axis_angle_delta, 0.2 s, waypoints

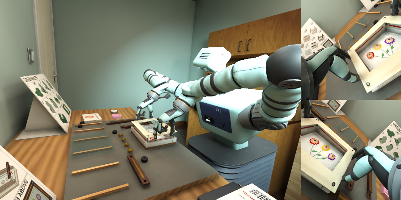R 497 -134 891, 1 10 -99, 100 2 1, 39, tips 11 4 104, 11 75 105, 5 37 61. L 494 52 891, 1 -9 -100, -100 -2 0, 38, tips 10 -5 104, 12 -75 105, 5 -37 61. Base. Camera 783 514 1131, -43 -88 -19, -90 43 5

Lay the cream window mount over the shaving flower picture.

right position: 0.0 0.0 -0.1; rotation: -0.06 -0.17 0.98 0.3; gripper: 3.8; thumb: 0.2 0.0 0.0; index: 0.2 0.0 0.0; middle: 0.0 0.0 0.0
left position: 0.0 -0.3 0.1; rotation: -0.30 -0.16 -0.94 0.2; gripper: 3.8; thumb: 0.2 0.0 0.0; index: 0.1 0.1 0.0; middle: 0.0 0.0 -0.1
base: 0.0 0.0 0.0
